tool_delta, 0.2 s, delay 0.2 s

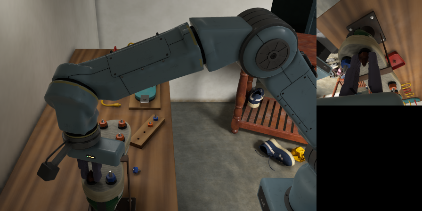R -140 474 467, -1 100 0, -96 -1 26, 15. Camera 681, 0 55 83, 100 -1 0

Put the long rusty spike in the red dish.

R505497499500500408485
